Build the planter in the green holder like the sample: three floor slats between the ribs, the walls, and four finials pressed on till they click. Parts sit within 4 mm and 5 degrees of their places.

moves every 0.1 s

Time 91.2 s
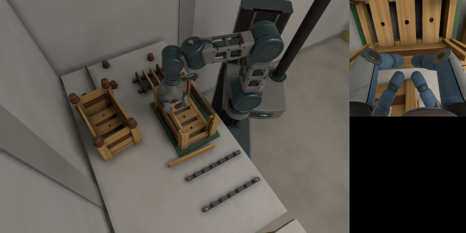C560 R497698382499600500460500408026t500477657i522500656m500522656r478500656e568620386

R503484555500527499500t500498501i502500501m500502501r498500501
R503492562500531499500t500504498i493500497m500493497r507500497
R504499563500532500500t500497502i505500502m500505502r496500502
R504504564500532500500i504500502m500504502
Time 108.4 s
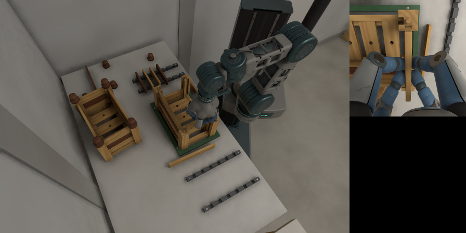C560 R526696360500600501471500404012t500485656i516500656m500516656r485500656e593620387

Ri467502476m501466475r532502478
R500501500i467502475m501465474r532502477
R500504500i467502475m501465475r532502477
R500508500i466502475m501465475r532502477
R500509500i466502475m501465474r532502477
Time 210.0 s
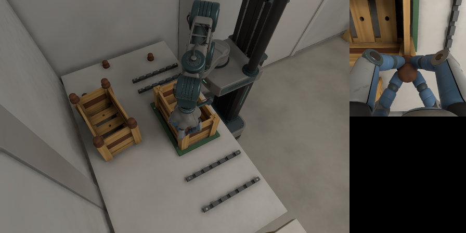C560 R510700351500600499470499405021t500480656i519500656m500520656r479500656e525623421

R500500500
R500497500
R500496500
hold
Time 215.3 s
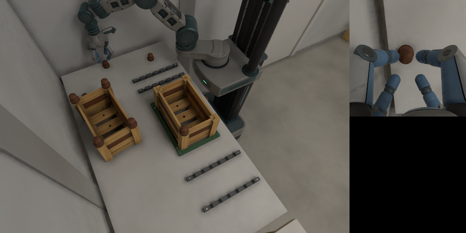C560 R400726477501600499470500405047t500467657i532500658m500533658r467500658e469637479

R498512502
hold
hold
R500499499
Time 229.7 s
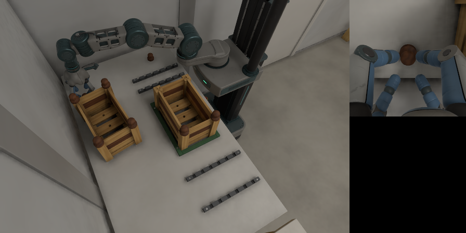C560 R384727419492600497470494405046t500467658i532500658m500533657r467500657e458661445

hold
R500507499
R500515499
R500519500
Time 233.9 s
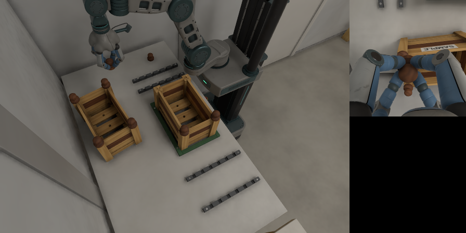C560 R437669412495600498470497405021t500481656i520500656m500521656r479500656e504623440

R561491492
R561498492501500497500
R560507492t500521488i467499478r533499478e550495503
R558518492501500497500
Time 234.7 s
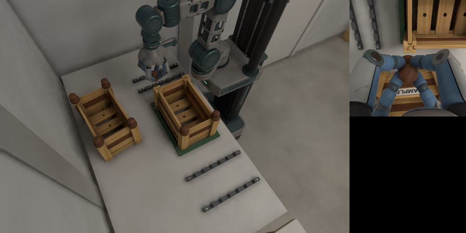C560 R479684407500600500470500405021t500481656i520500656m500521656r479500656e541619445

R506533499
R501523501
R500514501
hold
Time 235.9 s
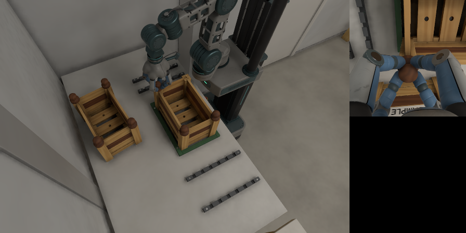C560 R481699407500600500470500405021t500481656i520500656m500521656r480500656e541619444

R500506500
R500506500
R500509500
R500511500t500520489i467499478r533499478
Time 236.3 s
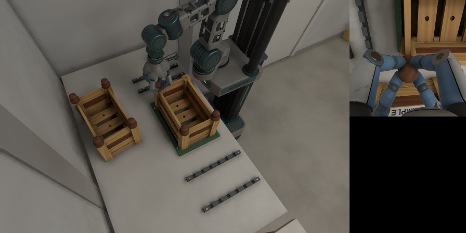C560 R481700407499600499470499405021t500481655i520500656m500521656r480500656e541619444

Rt500522487
R500510500
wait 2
R500507500
R500503500
R500499500
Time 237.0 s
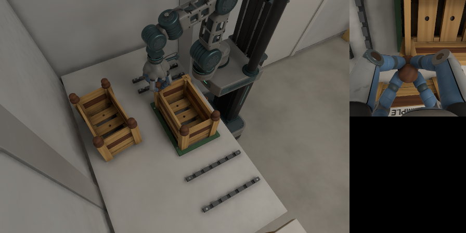C560 R481700407499600499470499405021t500481655i520500656m500521656r480500656e541619444

R500496500
hold
hold
hold
hold
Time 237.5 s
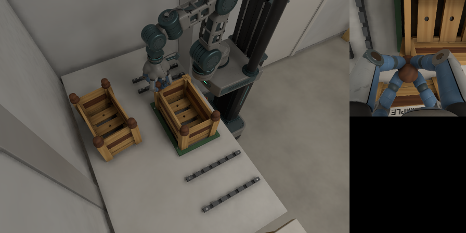C560 R481699407500600500470500405021t500481655i520500656m500521656r480500656e541619444

R500499500
R500501500t500517491i474500485m500474485r526500485
Rt500506498i491500496m500491496r509500496
Rt500499500i501500500m500501500r499500500
Rt500497500i503500500m500503500r497500500
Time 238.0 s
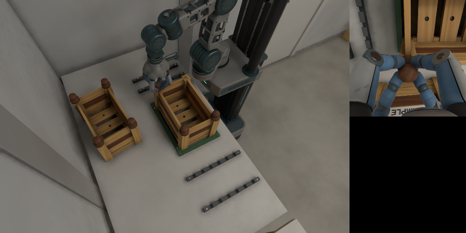C560 R481700407500600500470500405025t500479656i521500656m500523656r478500657e541619444

Rt500495500i505500500m500505500r496500500
Rt500490500i510500500m500509500r491500500
Rt500489501i510500501m500509501r490500501
Rt500493501i507500501m500505501r493500501
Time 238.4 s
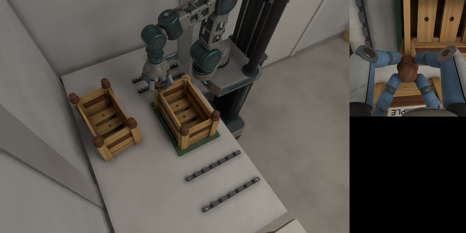C560 R481699407500600500470500405044t500469657i531500657m500532657r469500657e541619444

hold
hold
R500491501
R499480501
R499472506
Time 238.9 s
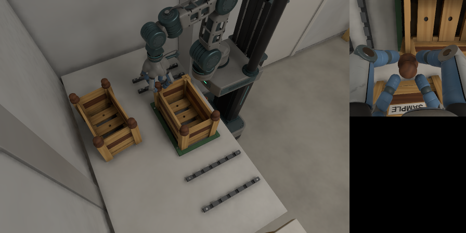C560 R481695407500600500470500405046t500468657i532500657m500532657r467500657e542619445

R498471514
R494479531
R491490548
R489503558
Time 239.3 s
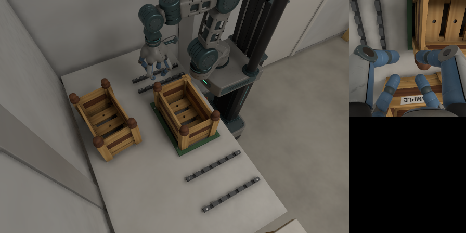C560 R479687419500600499470499405046t500468657i532500657m500532657r467500657e545620449

R489512561e505505507
R489519561e501504504
R489522560
R489525559
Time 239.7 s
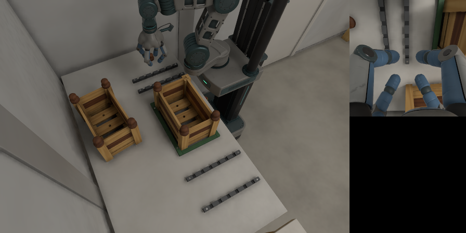C560 R474692441500600499470499405046t500468657i532500657m500532657r467500657e545622452

R490527559
R490529557
R490530557
R490533556
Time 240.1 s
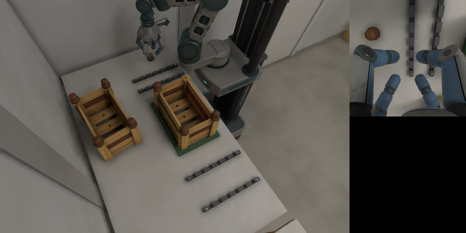C560 R469704466500600499470499405046t500468657i532500657m500532657r467500657e537622455

R490535554
R491537549
R493537541
R496532526
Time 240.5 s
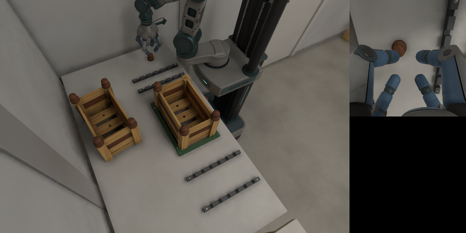C560 R465719487501600499470499405046t500468657i532500657m500532657r467500657e522619465

R498525512e479499507
R499514503
hold
hold
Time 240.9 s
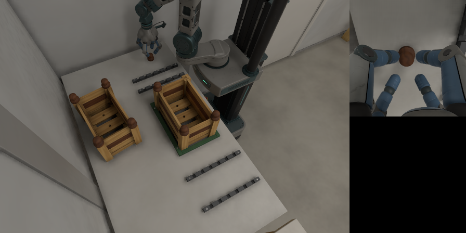C560 R464727492500600499470499405046t500468657i532500657m500532657r467500657e516619467

hold
hold
hold
R500508501
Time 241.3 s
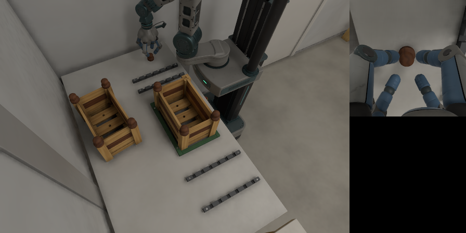C560 R464727492500600500470500405046t500468657i532500657m500532657r467500657e516619467

R499515501e485500501
R499519501e482501500
R500519500e483502501
R501517500e485503502
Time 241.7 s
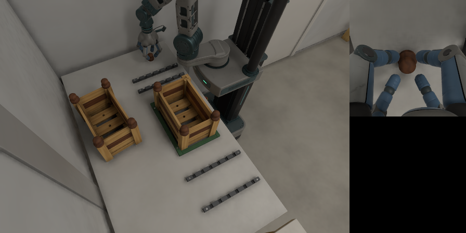C560 R464735493500600499470500405046t500468657i532500657m500532657r467500657e509619468

R500514500e488503501
R500509500
hold
hold
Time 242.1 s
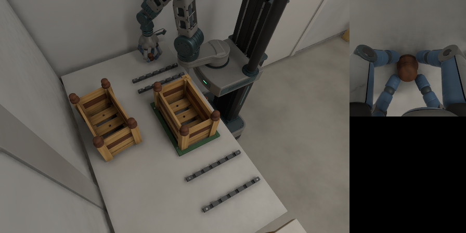C560 R464739493500600500470500405046t500468657i532500657m500532657r467500657e506620469

Rt500504500i496500500m500495500r505500500
hold
Rt500504500i496500500m500495500r505500500
Rt500504500i496500500m500495500r505500500
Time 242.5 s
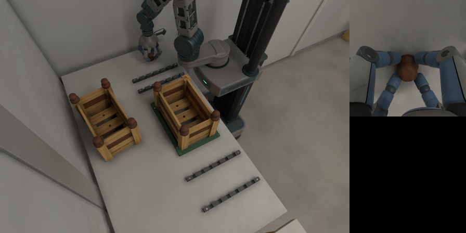C560 R464739493500600500470500405037t500471657i529500657m500528657r472500657e506620469

Rt500504500i496500500m500495500r505500500
Rt500504500i496500500m500495500r505500500
Rt500504500i496500500m500495500r505500500
Rt500504500i496500500m500498500r505500500
Rt500499500i496500500m500501500r500500499
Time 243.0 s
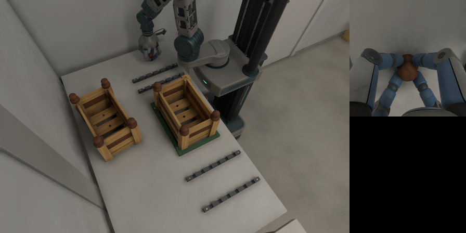C560 R464739493500600500470500405027t500477658i523500658m500523658r477500658e506620468

Rt500504498i494500498m500493497r507500497
Rt500505498i493500497m500490496r509500496
hold
Rt500505498i492500496m500491496r509500496
Rt500506498i491500496m500490496r510500496
Rt500507497i490500495m500489495r511500495
Ri489500495m500488495r512500495
R500495500t500508496i488500494m500487494r513500494
R500487500i487500493m500485493r515500493
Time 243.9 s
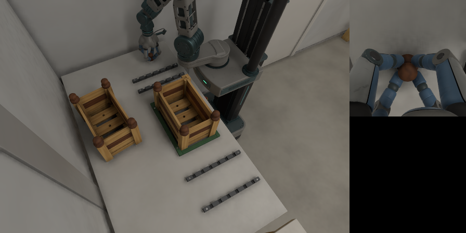C560 R464738493500600500470500405024t500478657i522500657m500521657r479500657e507620468

R502479495t500509496i486500493m500484493r516500493e514498481
R504475486t500510496i485500493m500483492r517500492e520498472
R509472473t500511495i484500492m500482491r518500491
R514470464i483500491m500481490r519500490
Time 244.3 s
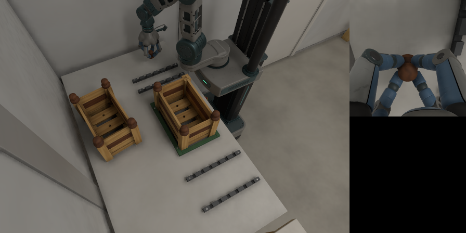C560 R466728487499600500470500405023t500479656i521500656m500520657r479500657e516619458

R518470457t500512494i481500490m500480489e542499461
R520472452t500513494i480500490m500479489r521500489e542501462
R522473451i479500489m500478488r522500488e545502468
R523473453t500514493i478500488m500477487r523500487
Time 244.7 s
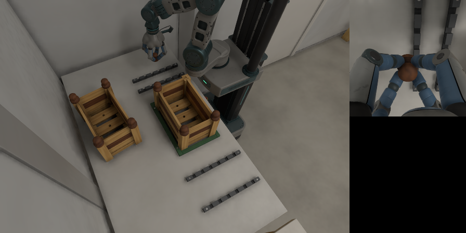C560 R475715468499600500470500405022t500479656i521500656m500520657r480500657e535619443

R525473454t500515493i477500488m500476487r524500487
R527474453i476500487m500475486r525500486
R529474455t500516492i475500486m500474485r526500485
R531474457t500517491i474500485m500473484r527500484
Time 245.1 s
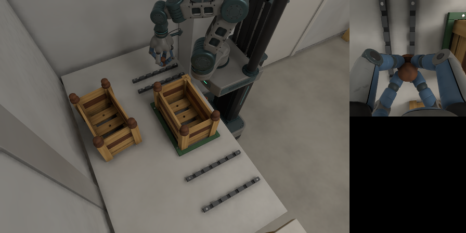C560 R486704449499600500470500405022t500479656i521500656m500520657r480500657e556622437

R534475458i473500484m500472483r528500483
R536475460t500518490i472500483m500471482r529500482
R538477463m500470481r530500481
R539481467t500519490i470500482m500469481r531500481
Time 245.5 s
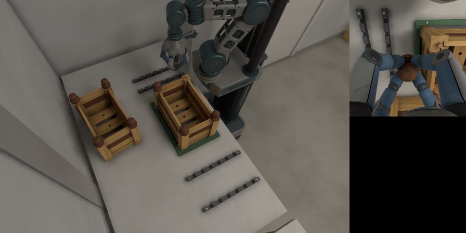C560 R502693432499600500470500405022t500479656i521500656m500520657r480500657e574626440

R535489474i469500481m500468480r532500480
R527499483t500520489i469500480m500467479r533500479
R516508490t500521489i468500479m500466478r533500478
R506514496t500522488i467500478m500465477r534500477
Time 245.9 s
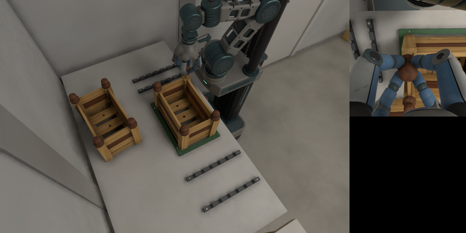C560 R514692424499600500470500405021t500479656i521500656m500520657r480500657e583628446

R501513499
hold
hold
R499500500
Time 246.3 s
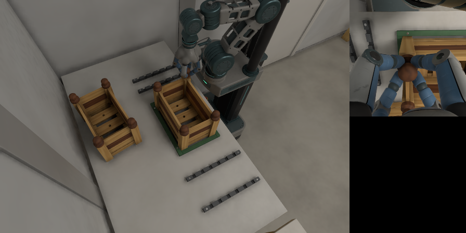C560 R514695424500600500470500405021t500479656i521500656m500520657r480500657e583628445

hold
hold
R500503500
R500507500
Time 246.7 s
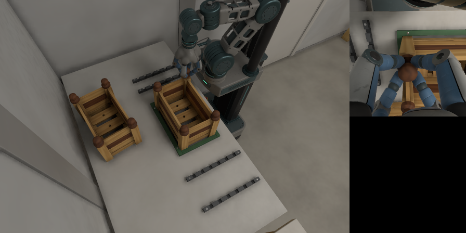C560 R514696424500600500470500405021t500479656i521500656m500520657r480500657e583628445

R500508500
R500507500
R500506500e500497497
R500506500
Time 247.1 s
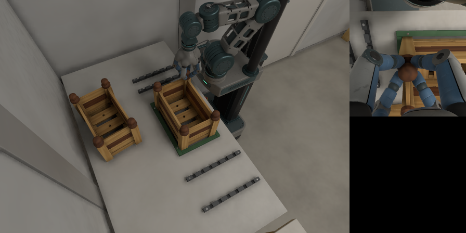C560 R514699424500600500470500405021t500479656i521500656m500520657r480500656e582628445

R500506500
R500507500
R500509500e499497496
R500511500e499496495
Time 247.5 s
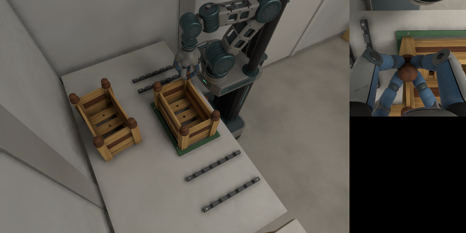C560 R514700424499600499470499405021t500479656i520500656m500519657r480500656e583627444

Re498497497
hold
hold
R500507500
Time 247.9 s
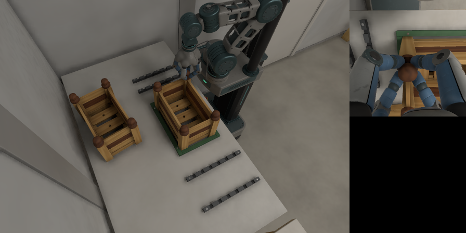C560 R514700424499600499470499405021t500480656i520500656m500519656r480500656e583626443

R500503500
R500500500
R500497500
R500496500
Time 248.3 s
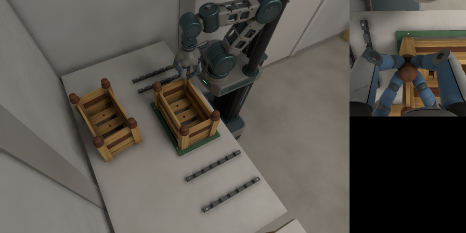C560 R514699424500600500470500405021t500479656i520500656m500519657r480500656e583627443

hold
hold
hold
R500500500
R500502500t500517491i474500485m500473484r527500484
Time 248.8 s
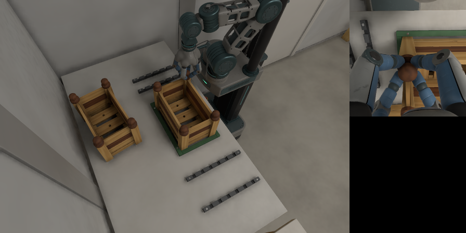C560 R514699424500600500470500405021t500479656i521500656m500519657r480500656e583627443

Rt500506498i491500496m500490496r510500496
Rt500499500i501500500m500501500r499500500
Rt500497500i503500500m500503500r497500500
Rt500495500i505500500m500505500r495500500
Rt500490500i510500500m500512500r489500500
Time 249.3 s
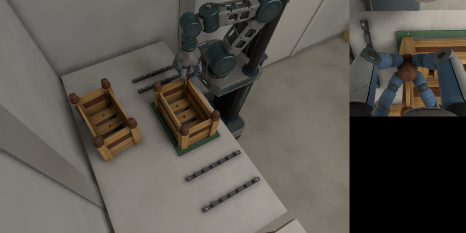C560 R514700424500600500470500405028t500475656i524500657m500523657r477500657e583626443

Rt500489500i510500500m500512500r488500500
Rt500494501i506500501m500507501r493500501
Rt500499501
hold
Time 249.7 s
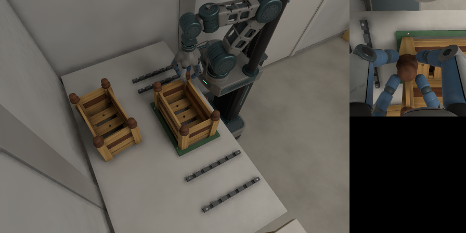C560 R514700424500600500470500405046t500467657i533500658m500533658r467500658e583626443

hold
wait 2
R500492500
R500482500t500495500i506500500m500506500r495500500
R501473501t500483500i517500500m500518500r483500500
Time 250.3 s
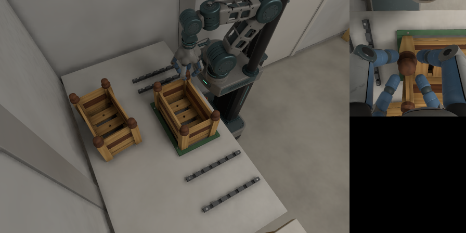C560 R514696424500600500470500405048t500466658i533500658m500533658r467500658e583627444

R500467501t500472500i529500500m500529500r471500500
R500461500t500465500i536500500m500536500r464500500e499498494
R500456500t500465500i538500500m500537499r462500499e497489490
R500454500t500476499i526500499e495485492
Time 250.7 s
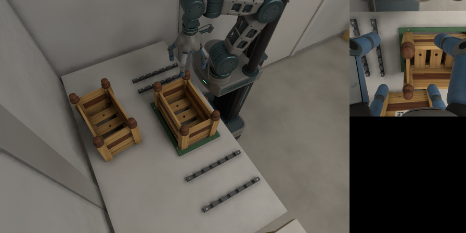C560 R514677424500600500470500405133t500423658i575500659m500575659r425500659e583625442

R500455500e492489495
R499463500
R499474500
R500486500t500499500i501500500
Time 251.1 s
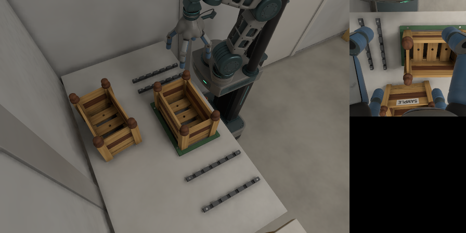C560 R514664424500600500470500405149t500416657i584500657m500584658r416500657e580622440

hold
hold
hold
hold
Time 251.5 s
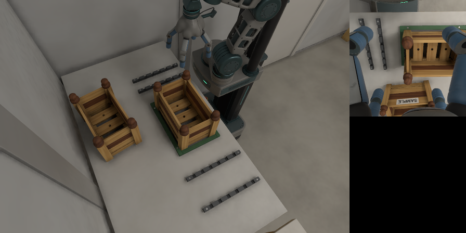C560 R514663424500600500470500405150t500415657i584500657m500584658r416500657e580622440

hold
hold
hold
hold
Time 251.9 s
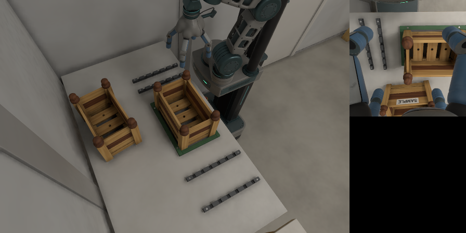C560 R514663424500600500470500405150t500415657i584500657m500584658r416500657e580622440

hold
hold
hold
hold
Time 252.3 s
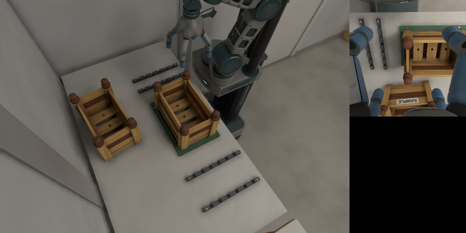C560 R514663424500600500470500405150t500415657i584500657m500584658r416500657e580622440

done
